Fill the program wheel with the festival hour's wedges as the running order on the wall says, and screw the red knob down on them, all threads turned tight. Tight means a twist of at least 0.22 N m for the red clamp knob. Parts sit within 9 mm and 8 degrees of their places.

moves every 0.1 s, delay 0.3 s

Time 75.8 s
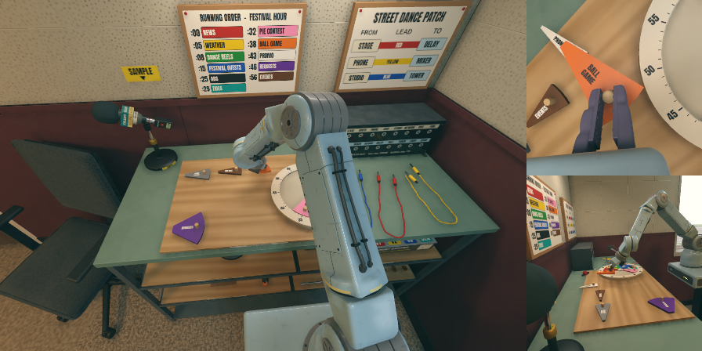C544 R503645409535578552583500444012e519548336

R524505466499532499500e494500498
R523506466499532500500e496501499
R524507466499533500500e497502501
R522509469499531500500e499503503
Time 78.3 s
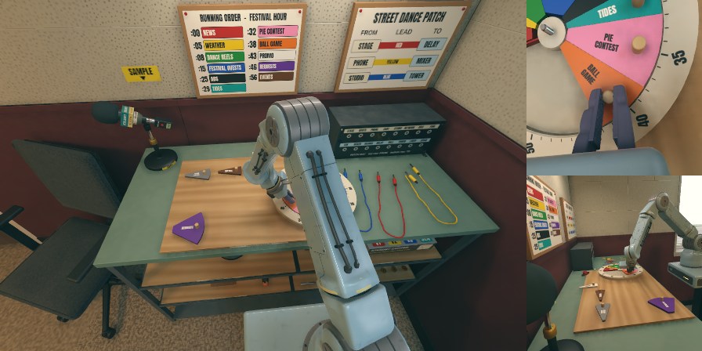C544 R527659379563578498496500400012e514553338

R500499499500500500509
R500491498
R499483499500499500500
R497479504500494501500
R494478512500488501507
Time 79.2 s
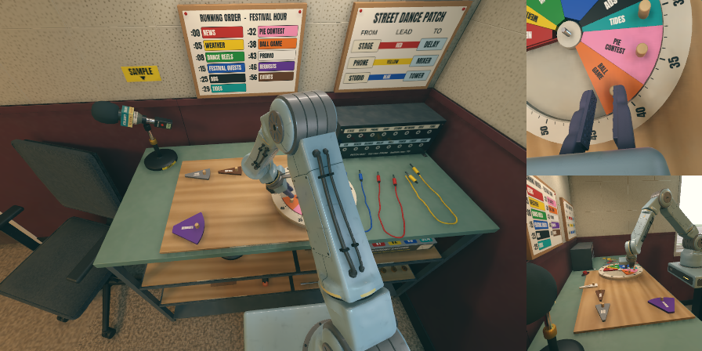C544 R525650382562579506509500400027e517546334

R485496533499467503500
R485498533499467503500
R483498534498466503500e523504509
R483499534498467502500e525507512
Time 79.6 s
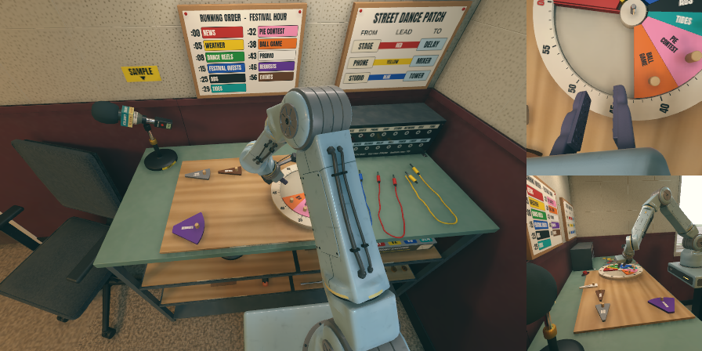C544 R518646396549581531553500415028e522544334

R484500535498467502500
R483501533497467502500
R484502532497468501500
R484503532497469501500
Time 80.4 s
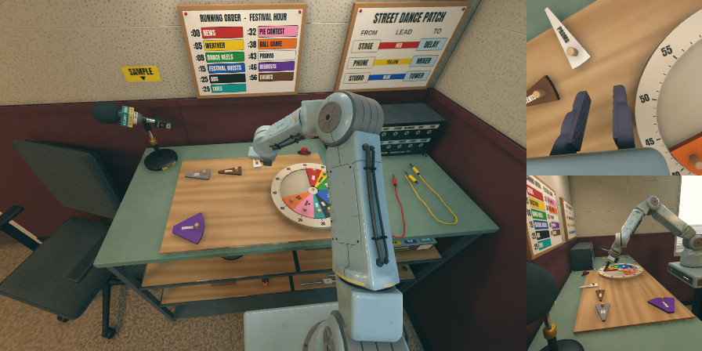C544 R504646424503587550600499496028e544557347

R486511527498472500500
R489515523498477500500
R492516516499484499500
R495515507500492499500
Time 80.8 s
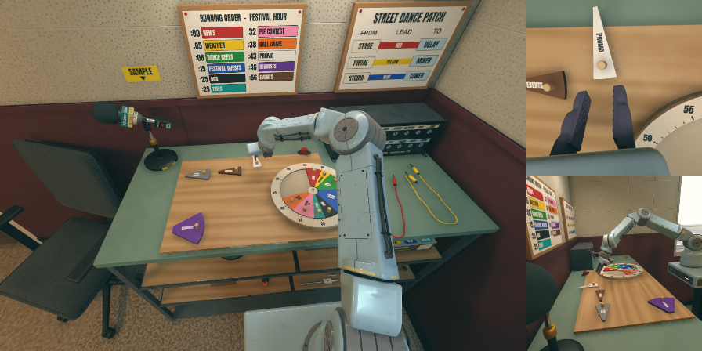C544 R496649437482589542591500540028e554578357

R499510502
R500505500
hold
hold
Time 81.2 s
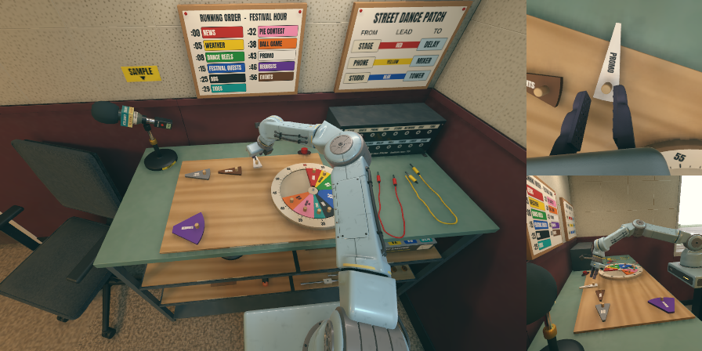C544 R494655442475590536582500557028e553588361

hold
R499507499
R498513498
R497515498
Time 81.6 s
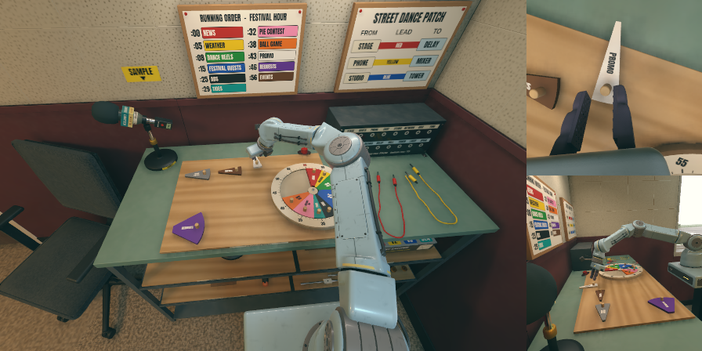C544 R493656442475590537582500557028e553588361

R497513498
R498511498
R498507499500500500472
R499503499
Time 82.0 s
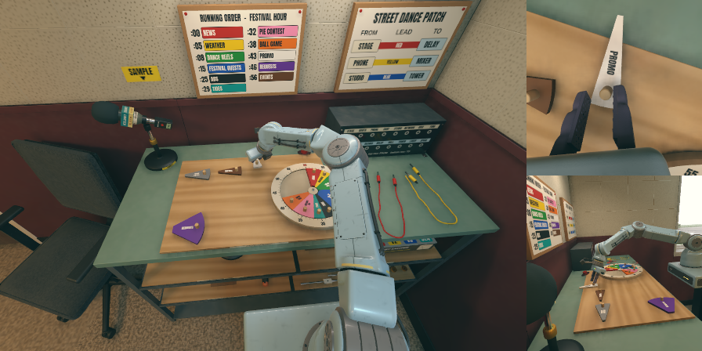C544 R492662442475590537582500557028e552591361

hold
hold
hold
hold
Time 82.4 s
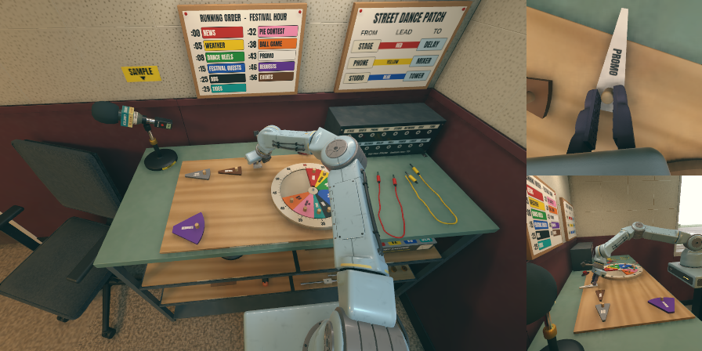C544 R492664441475590537582500557013e552592362

R500499501
R500492501
R500484499
R502476497500502501500
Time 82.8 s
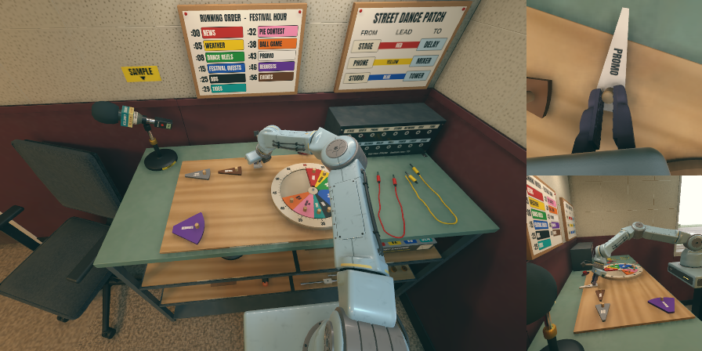C544 R492663441475590537582500557012e552592362

R505472493500507501500
R511474482500517500500e503460486
R517480472499527499500
R522486466499532499500
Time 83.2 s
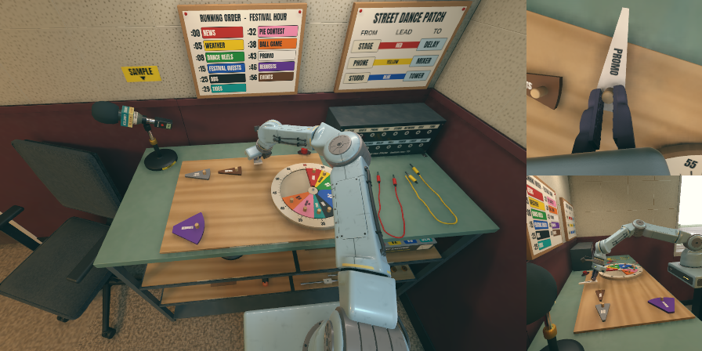C544 R493654440476589538585500553012e553584359

R522491465500533500500
R522495465500533500500
R522496465500534500500
R522497465500534500500
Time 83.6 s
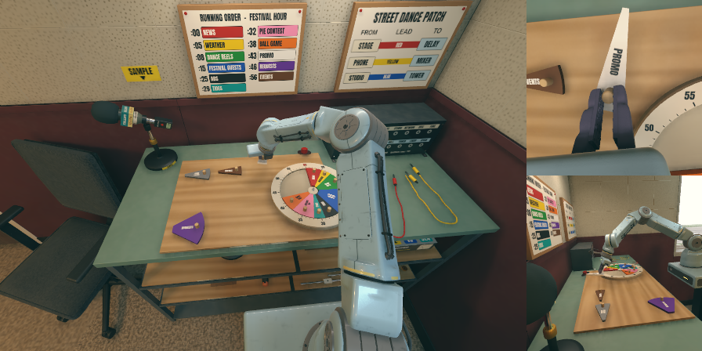C544 R503647424497589545600500506012e549561349

R521499465499533500500
R520501465499533500500e482483485
R520503465499534499500e483487487
R520505465499533499500e484491490
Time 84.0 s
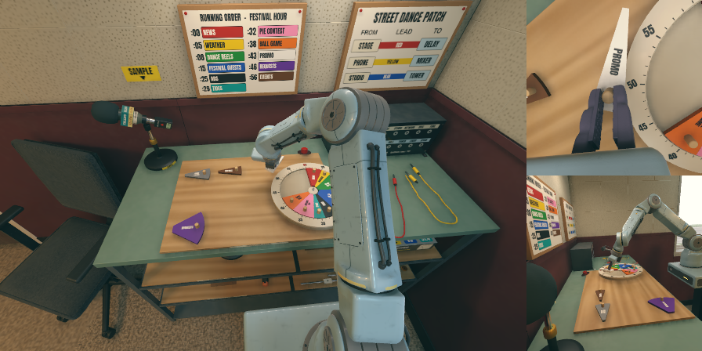C544 R512646411516590542593501463012e538547339

R519507466499533500500e486494492
R515511472500527500500e489499497
R510514480500519499500
R505515489499511499500
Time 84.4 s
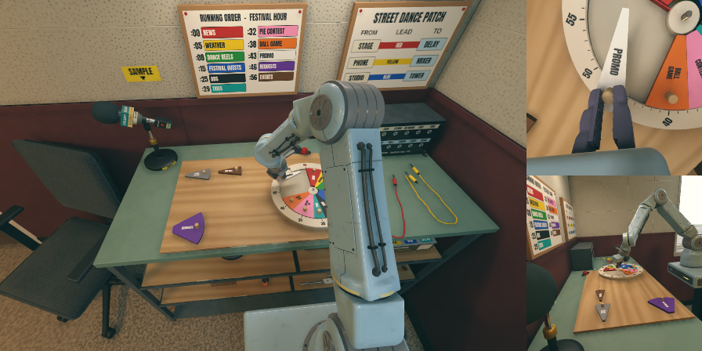C544 R521648396534590528563501423012e531543334

R501513497499503500500
R500510500
R499505500
R499502500
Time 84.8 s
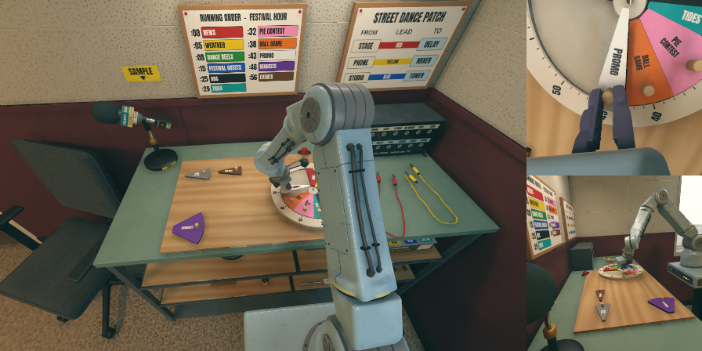C544 R524654390539590521548500413012e529544335

hold
hold
hold
R499501500
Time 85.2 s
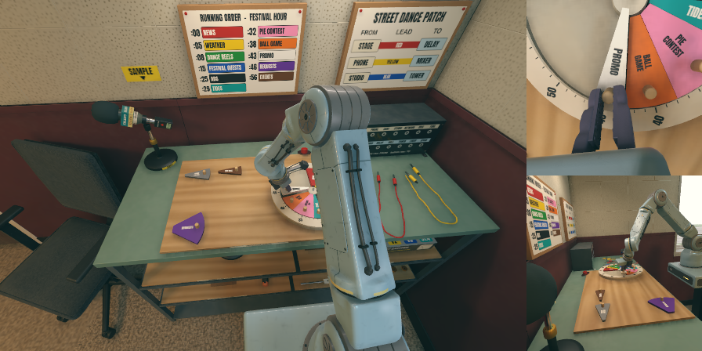C544 R524655390539590521549500413012e528545336

R499503500
R498505500
R499506500
R500505500
R501505499
R501505499
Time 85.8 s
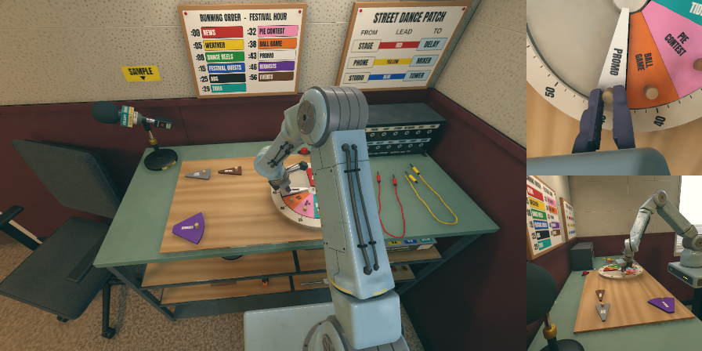C544 R523657390539590522549500413012e527546337

R500505499
R500505499
hold
R500501500
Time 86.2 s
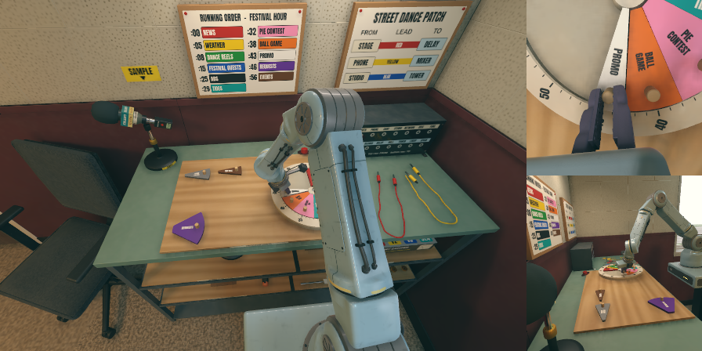C544 R523659390539590521549500413012e527548338

hold
hold
R500501500500500500510
R501500499500500500509
R501493499
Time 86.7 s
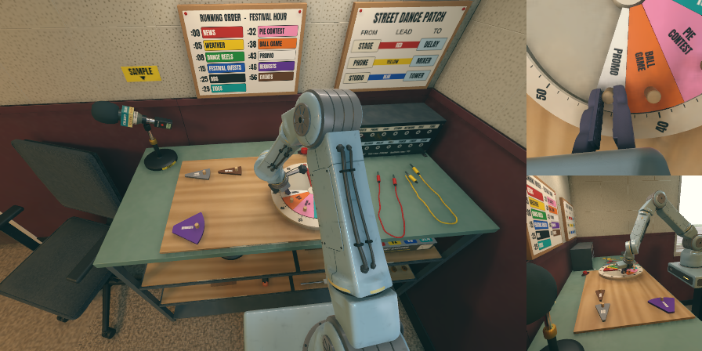C544 R523659390539590522549500413012e526548338

R500483498
R495478496
R488479494500499500507
R471481487499497500500
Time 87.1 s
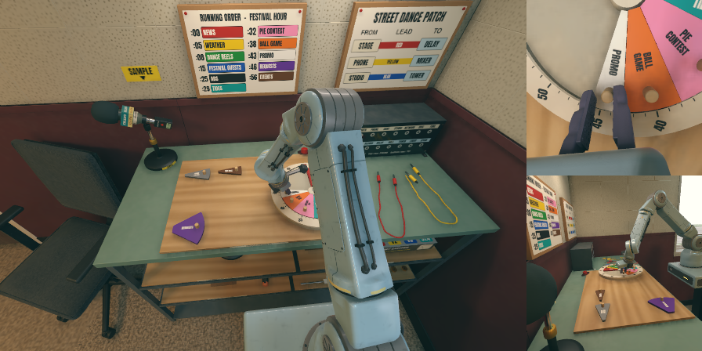C544 R523656389539590522549500413021e527545336

R455484480499495500500
R445488475500494500500e478493486
R444492475500495501500
R445495475499495501500
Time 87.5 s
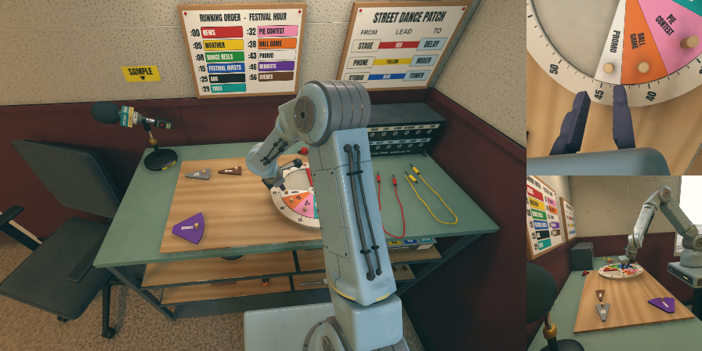C544 R511648384538590523552500415028e523540330

R443497475499494500500
R443499474500494500500
R443501475500495501500
R442503474499494501500e470511495
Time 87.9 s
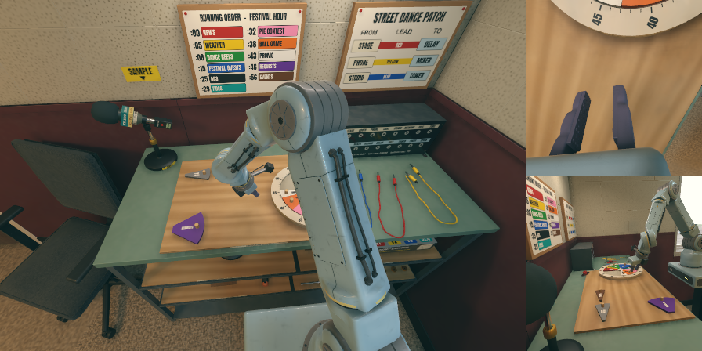C544 R487645373535590526560500420028e511540325

R444505475499494500500e470513496
R444509475500495500500e467516495
R446512475500495500500
R460515482499496500500
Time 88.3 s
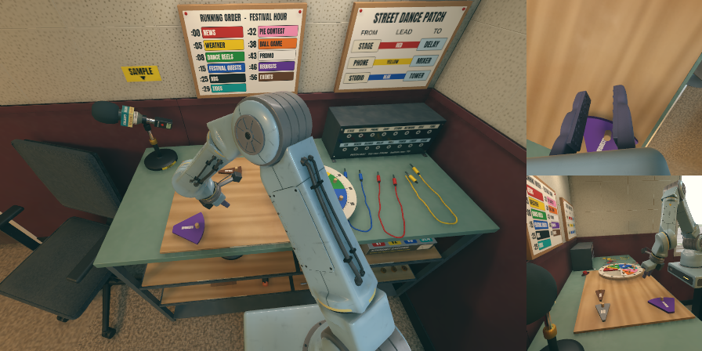C544 R462646362532590528566500425028e498544321

R474516488500497501500
R488515495
R497511499
R500506500
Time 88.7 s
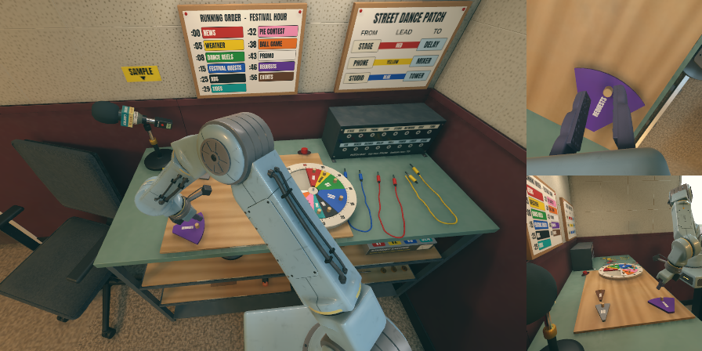C544 R444652354530591530571500429028e485552320

R500502500
hold
hold
hold
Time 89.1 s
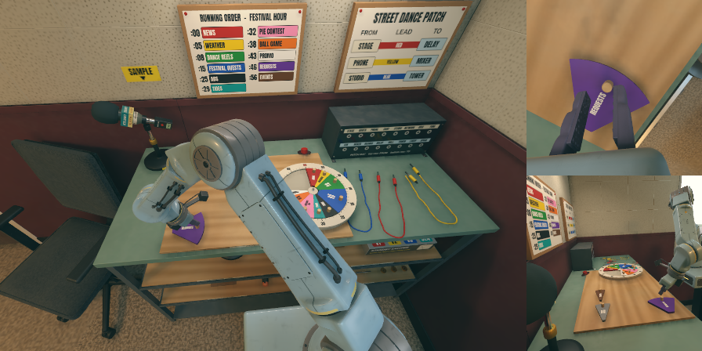C544 R443656353530591530571500429028e484553320

R501507501
R502515502
R501517502
R499514502
R498510502
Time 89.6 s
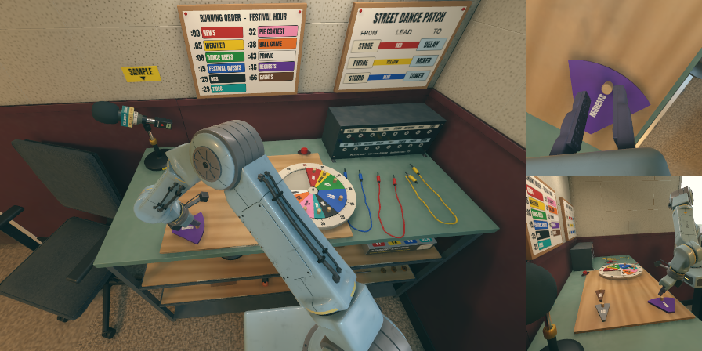C544 R443659354530591530571500429028e483555321

R498507502500500500472
hold
hold
hold
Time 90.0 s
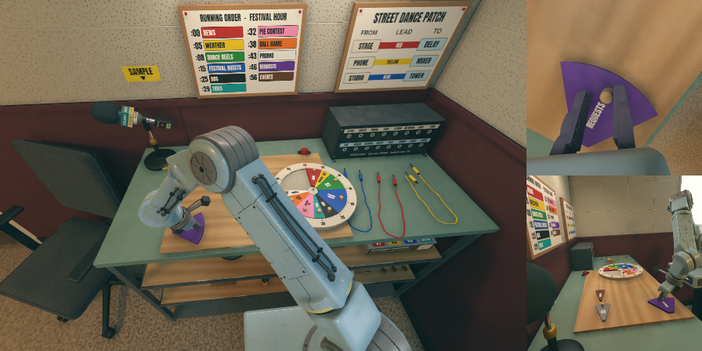C544 R443663355530591530571500429028e481559322

hold
hold
R500499500
R500493500
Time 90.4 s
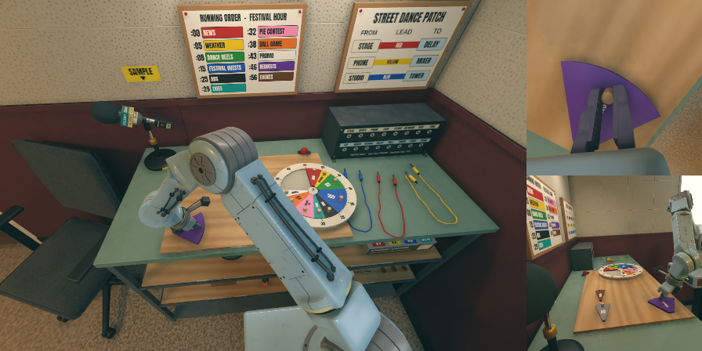C544 R443664355530591530571500429012e481559322

R500485500
R503478501500498500500e512487499
R507474504500494500500
R517476512500486500500
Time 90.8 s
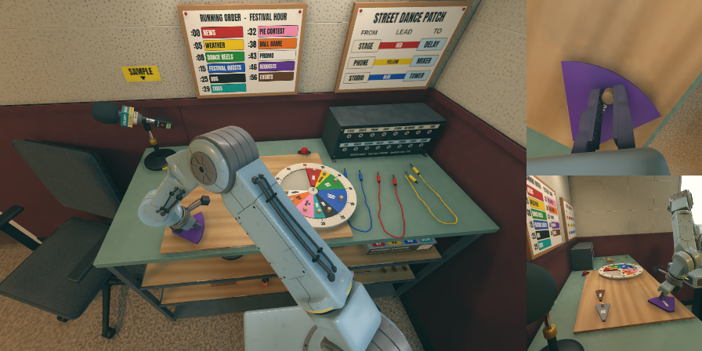C544 R443661355530591530571500429012e482557322

R528480520500477500500
R535486525500471500500
R537490526500469500500
R538492526500468500500
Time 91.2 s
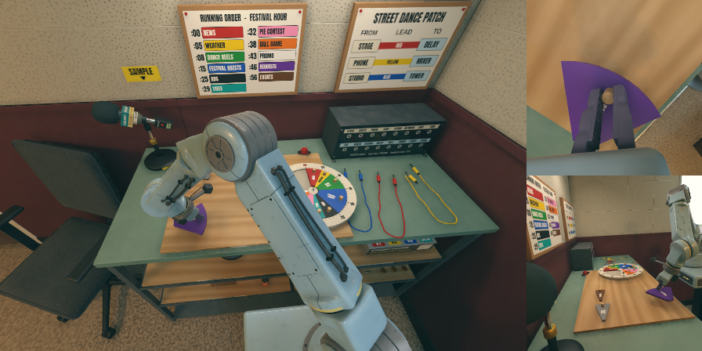C544 R450651360523590536584500446012e493548322

R537494525500469501500e549488512
R536495525500469501500e551492513
R537496527500469500500e552496512
R535497525500470500500e550500511
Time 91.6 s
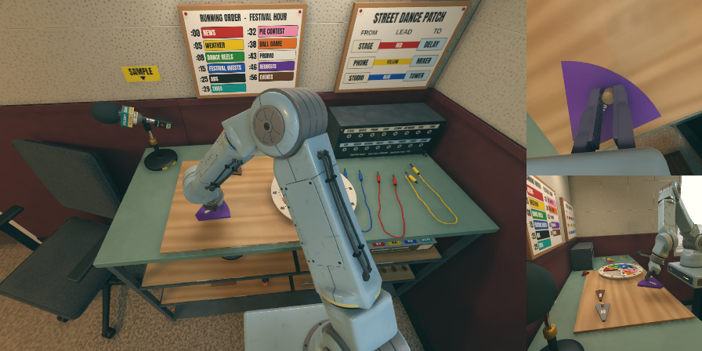C544 R466647370504591542600500490012e513541326

R533498523500472500500e550503511
R530499521500475500500e549507512
R527499519500477500500
R525500518500477500500
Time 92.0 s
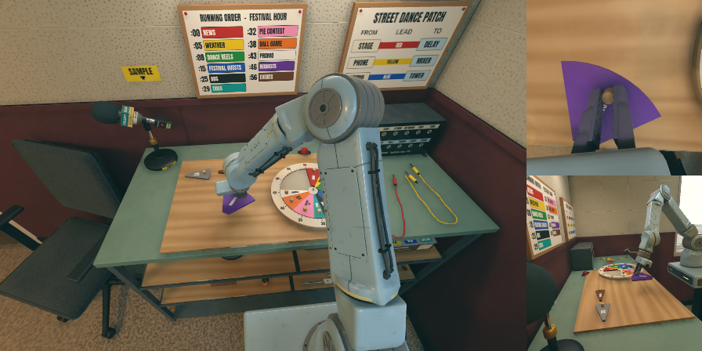C544 R483646382484591539592500539012e535540331

R525500518500478500500
R526501518500477500500e563535516
R528501518500476500500e566544515
R530501519500475500500e561549512
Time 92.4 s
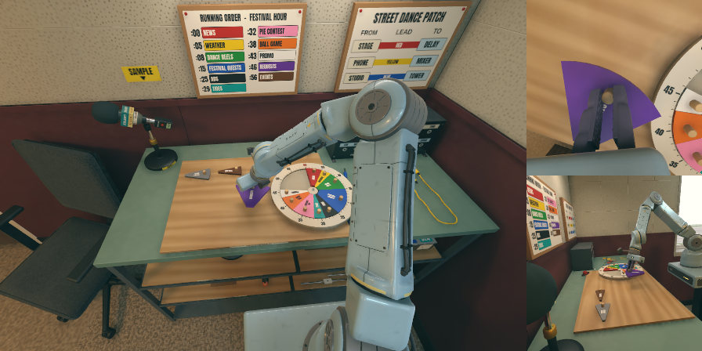C544 R492646389473591532577500564012e558547337

R530501520500473500500
R532503521500471501500
R534505522500469501500
R534507522501469500500e523555509
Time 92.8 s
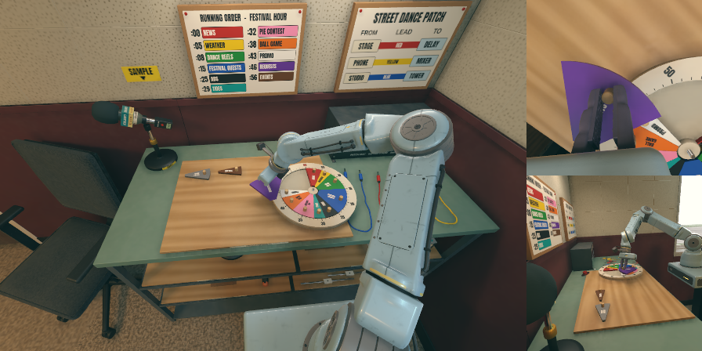C544 R505646397463591520547500588012e584568342

R533508521501470499500e511548510
R528511518500475499500e502536509
R519514512500482500500e497524508
R508514506500490499500
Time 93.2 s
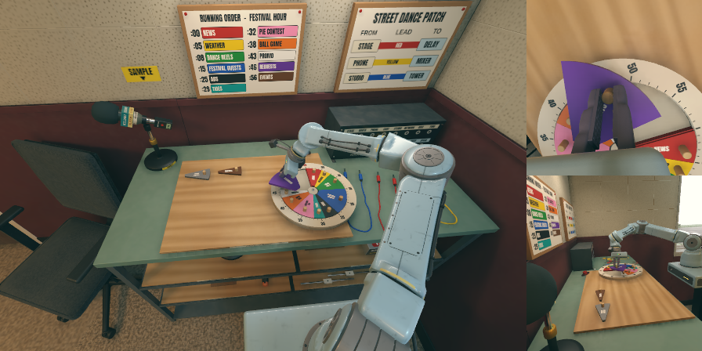C544 R520648407457590501503500600012e596592346

R502513502
R500509501
R500506500
hold
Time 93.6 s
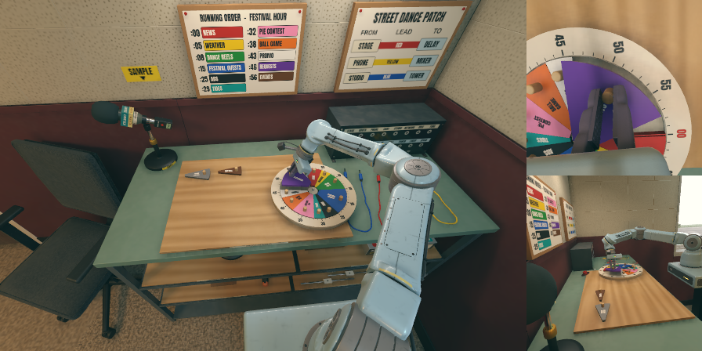C544 R525654410458591494486501599013e595599348

hold
hold
R500500500
R498502500
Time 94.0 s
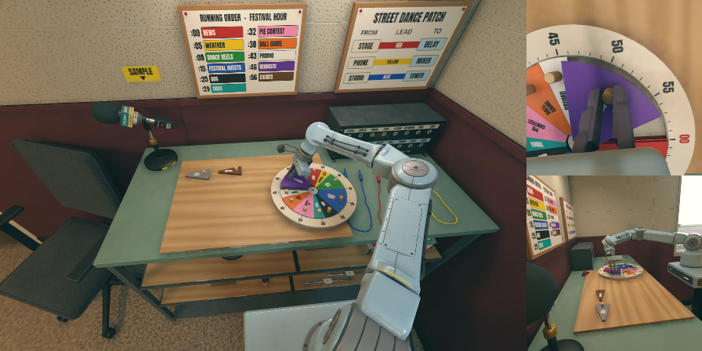C544 R525655410458591494486500599013e595600348

R496503501501499500500
R497504501
R499505500
R500505500
R500505500
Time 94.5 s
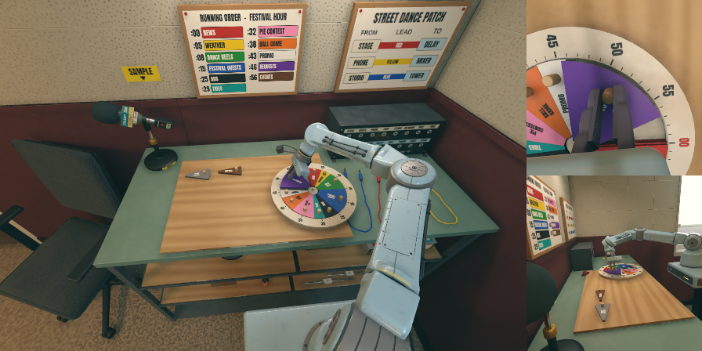C544 R524657411458591494485500599013e594601349

R500505499
R499505499
hold
R500501500
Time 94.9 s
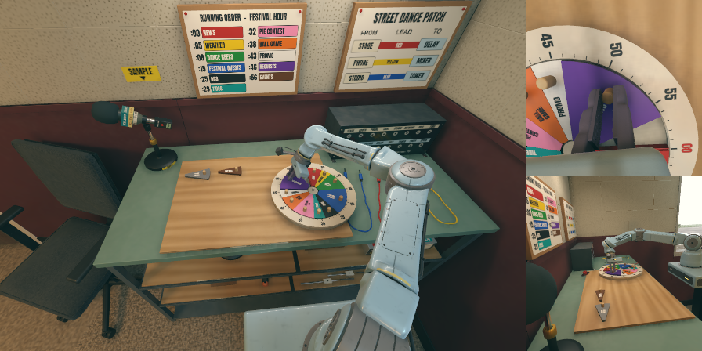C544 R524659410458591494485500599013e594602349

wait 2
R500501501500500500510
R500499501500500500509
R499492501
R499484502500501500500
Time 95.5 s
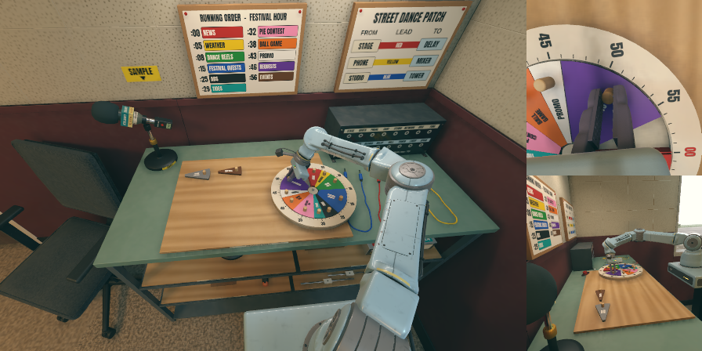C544 R524660410458591494485500599013e594603349

R495480503500506500500
R490480504500512500506
R483484506500520500500
R477488509500527500500e489478501
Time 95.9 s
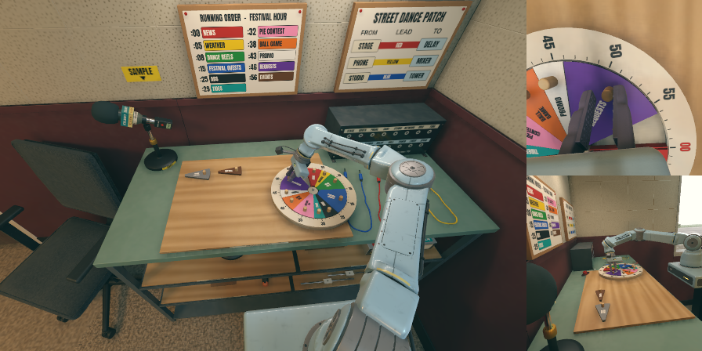C544 R524655411458591495487500599022e593598349

R474492510500531500500
R475494510500532501500
R475496509500532501500
R474497509500531500500
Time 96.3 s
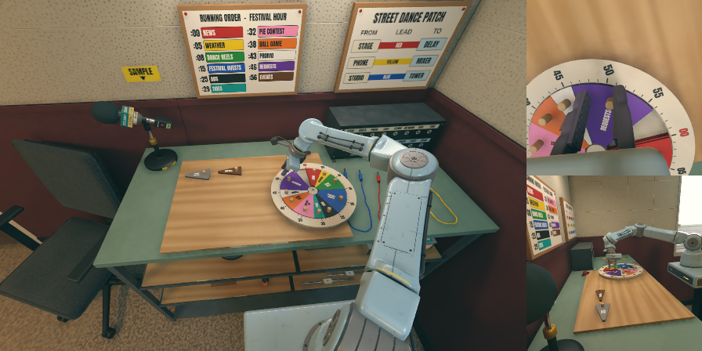C544 R515649414459591509521500598028e588588349

R473498509501532500500
R474498508501531500500
R475499508501531500500e449472500
R474500508500532500500
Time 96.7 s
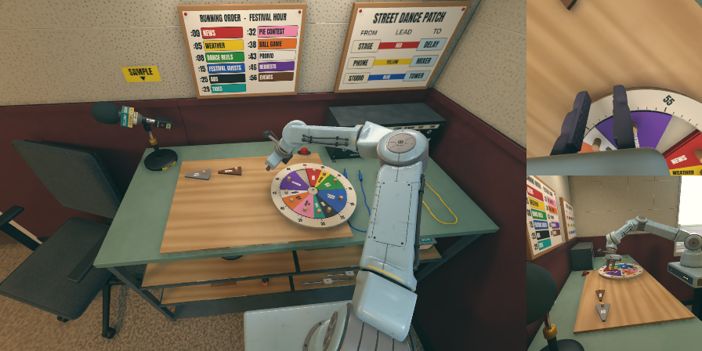C544 R504648418467590527563500577028e573573350

R473501508500533501500
R473501507501532500500
R474503507501531500500
R473505507501531500500
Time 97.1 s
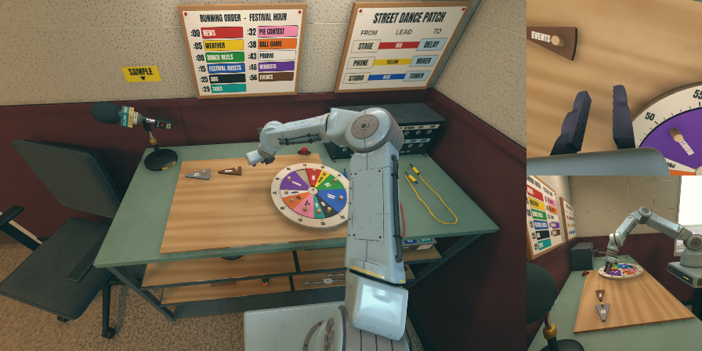C544 R493648422483590540592500539028e549563350

R473507507500532500500
R474509506500531499500
R478512505500526499500
R483514503500519499500
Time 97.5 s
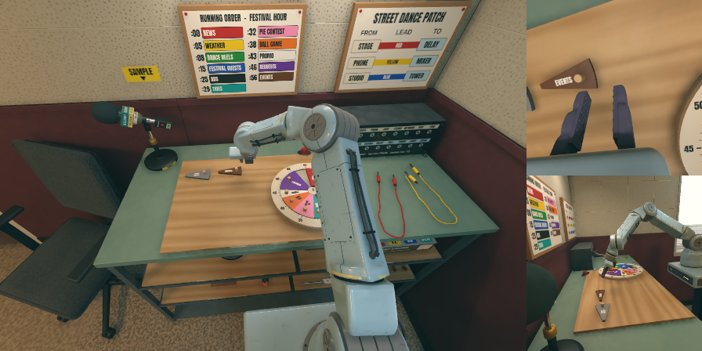C544 R481649425503589545600501493028e525565350

R491514501500511500500
R497511500
R500506500
hold
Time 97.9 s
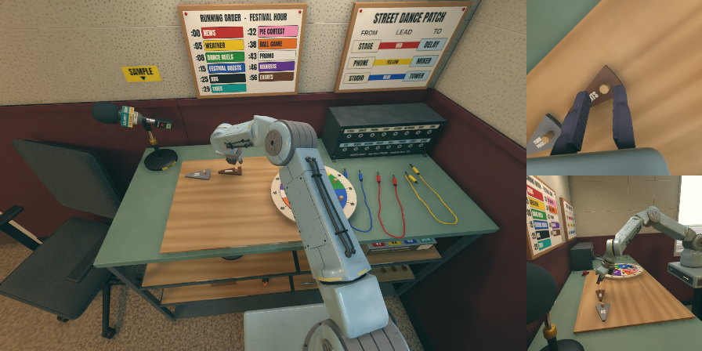C544 R473654427518589541591500459028e511574351

R500501500
hold
R500501500
R500506500
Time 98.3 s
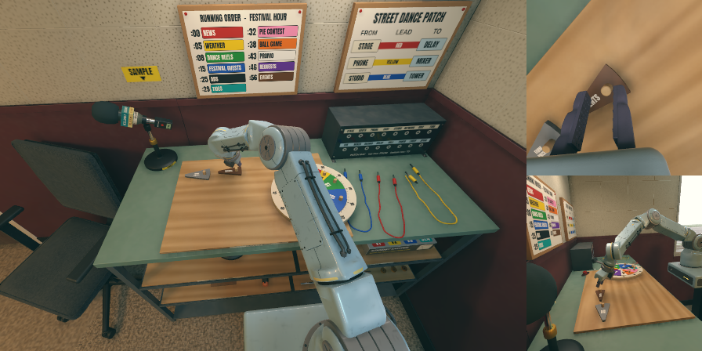C544 R472656427519589541591500458028e510575351

R499512501
R498515501
R497514501
R497510501
R497507501500500499472
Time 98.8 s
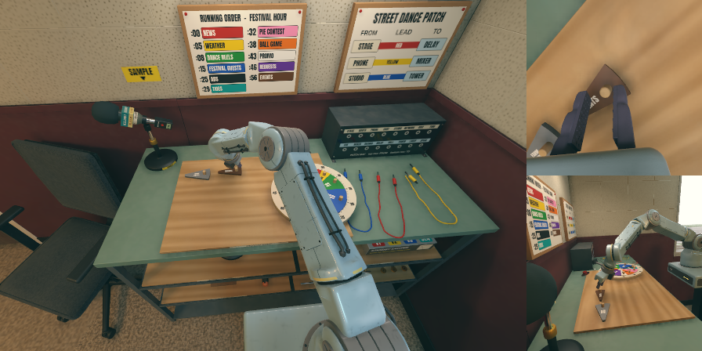C544 R472660428519589541591500458028e509577352

R498503501
R499501500
R501500500
hold
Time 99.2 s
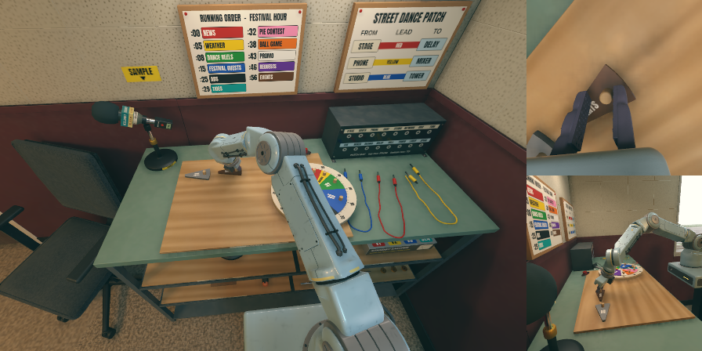C544 R471664428519589541591499458028e508580353

hold
hold
hold
R500499500
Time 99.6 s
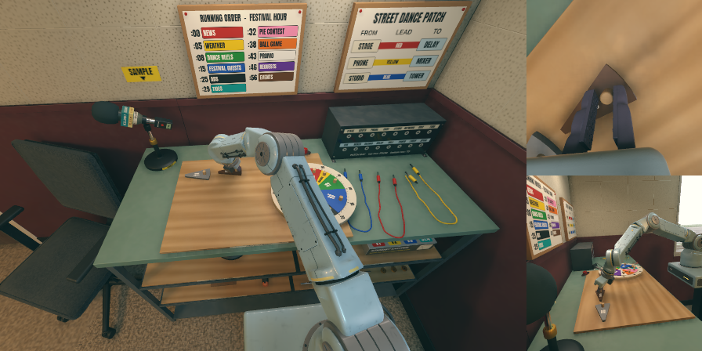C544 R471664428519589541591500458013e508580353

R500493500
R500485500
R502477500500498501500
R507473499500495501500e517481498
